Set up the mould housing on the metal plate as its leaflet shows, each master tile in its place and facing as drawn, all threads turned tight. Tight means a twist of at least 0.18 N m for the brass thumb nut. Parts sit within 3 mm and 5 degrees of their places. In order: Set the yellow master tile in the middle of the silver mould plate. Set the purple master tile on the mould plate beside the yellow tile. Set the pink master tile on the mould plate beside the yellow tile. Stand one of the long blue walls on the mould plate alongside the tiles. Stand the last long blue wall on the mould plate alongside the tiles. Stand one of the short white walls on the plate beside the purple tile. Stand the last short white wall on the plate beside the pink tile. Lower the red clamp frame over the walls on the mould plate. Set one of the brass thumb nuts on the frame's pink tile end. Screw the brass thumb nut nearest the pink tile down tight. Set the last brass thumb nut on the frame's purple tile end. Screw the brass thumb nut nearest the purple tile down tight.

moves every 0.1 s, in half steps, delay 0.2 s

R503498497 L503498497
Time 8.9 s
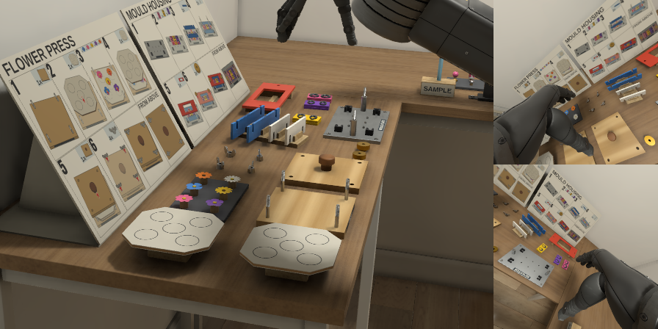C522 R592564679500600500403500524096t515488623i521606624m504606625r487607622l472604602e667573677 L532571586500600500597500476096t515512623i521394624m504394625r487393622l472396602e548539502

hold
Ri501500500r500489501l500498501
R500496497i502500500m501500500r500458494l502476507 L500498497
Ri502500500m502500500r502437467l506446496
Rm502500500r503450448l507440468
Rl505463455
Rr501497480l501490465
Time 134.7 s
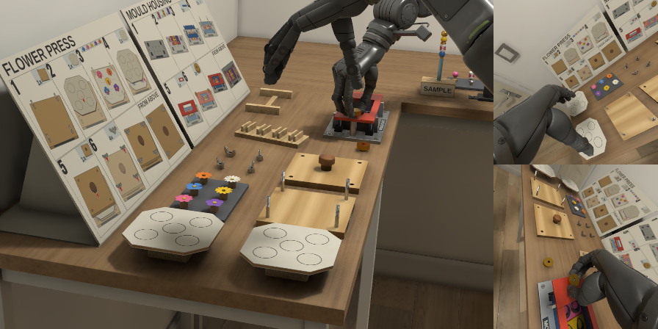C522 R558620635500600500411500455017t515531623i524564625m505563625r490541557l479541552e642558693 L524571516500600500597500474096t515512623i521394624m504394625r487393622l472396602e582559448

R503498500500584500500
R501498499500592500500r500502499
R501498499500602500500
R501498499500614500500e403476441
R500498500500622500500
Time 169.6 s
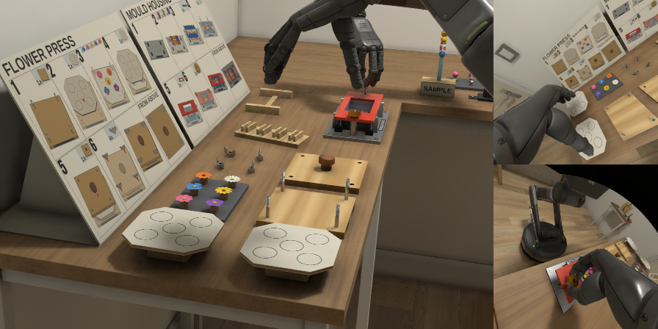C522 R570616678500600500536500407018t515530624i524563625m506563625r490543556l478542551e633571691 L524571516500600500597500474096t515512623i521394624m504394625r487393622l472396602e582559448

R501502499
R501500499
hold
hold
hold
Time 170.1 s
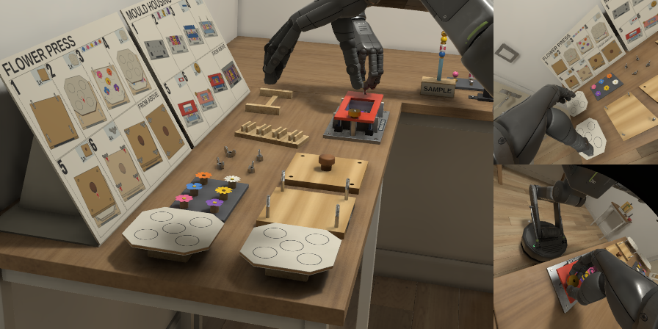C522 R570617678500600500536500407018t515530624i524563625m506563625r490543556l478542551e633572691 L524571516500600500597500474096t515512623i521394624m504394625r487393622l472396602e582559448

R501502499t500519494i498490497m500490496
R501506499t500521493
R501508499i498489497m500489496
R501508499t501521493
hold
R503502500500508500500
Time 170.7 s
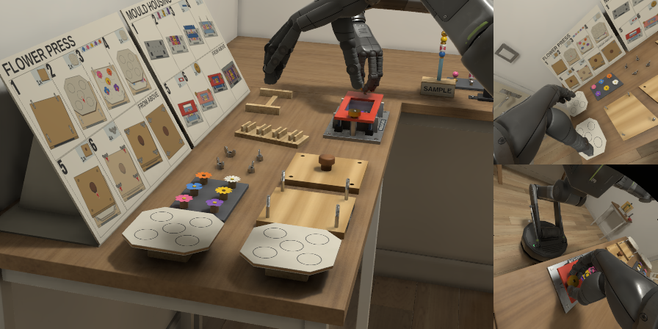C522 R570619678500600500536500407017t514530624i524562626m506563626r490543556l478542551e633572691 L524571516500600500597500474096t515512623i521394624m504394625r487393622l472396602e582559448

R503500500500548500500
R503498500500594500500e580500528
R503498500500618500500
R503498500500620500500
R503500500499618501500t503522493m499489495
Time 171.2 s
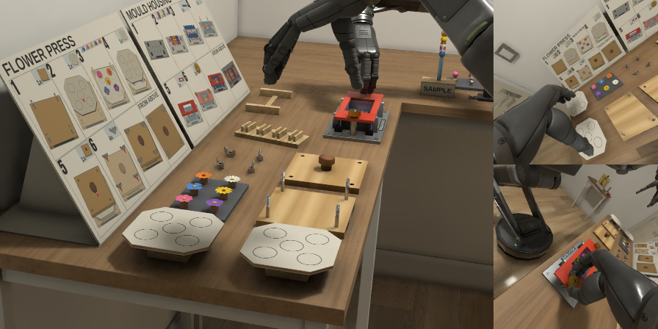C522 R570619678501600500481501402017t514530624i524562626m506563626r490543556l478542551e647573696 L525571516500600500597500474096t515512623i521394624m504394625r487393622l472396602e582559448

R503500500500612503500
R501498499500602503500
R501498499499594501500
R501498499499590501500
R501498499500590500500
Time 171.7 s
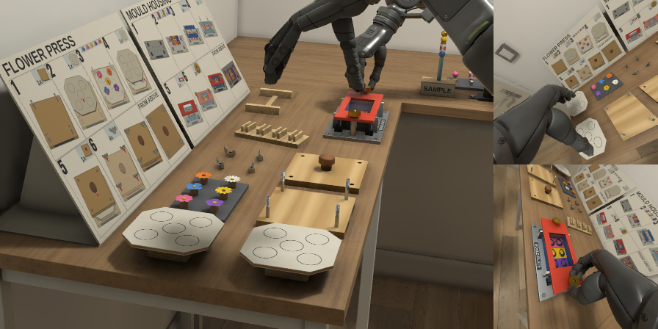C522 R570619678500600500409500459017t514530624i524562626m506563626r490543556l478542551e668573698 L524571516500600500597500474096t515512623i521394624m504394625r487393622l472396602e582559448

R501498499500590500500
R501498499500590500500e483490503
R501500499500594500500t504521493i498489496
R501498499500600500500
R501500499500608500500
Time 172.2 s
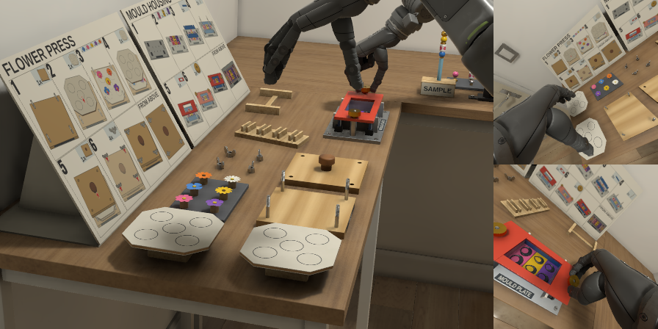C522 R570619678500600500408500539017t514530624i524562626m506563626r490543556l478542551e667572698 L524571516500600500597500474096t515512623i521394624m504394625r487393622l472396602e582559448

R501500499500618500500e390486488
R501498499500622497500
R501498499500624497500e381484471
R501500499500622497500e394464464
R501500499500620497500e407440457
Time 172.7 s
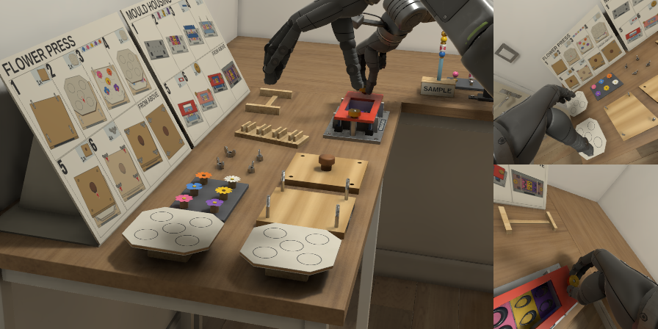C522 R570619678499600499488500599017t515530624i523562625m506562625r490543556l478542551e641569694 L524571516500600500597500474096t515512623i521394624m504394625r487393622l472396602e582559449

R501498499500590497500e432448463
R501498499500542497500
hold
hold
Rt502514496i499493498m500493498e497492497
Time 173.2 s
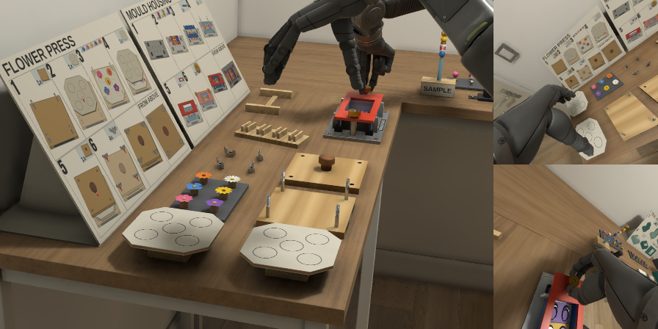C522 R570619678500600500547500588017t515530624i523562625m506562625r490543556l478542551e628560688 L524571516500600500597500474096t515512623i521394624m504394625r487393622l472396602e582559448

R503500497t500503499i500498499m500498499
R503500497500498500500t500499500i500501500m500501500
R501500499500490500500t500498500i500501500m500501500
R501500499500450500500t500498500i499501500m500502500e530492513
R503500500499406501500t500497500i499502500m500502500
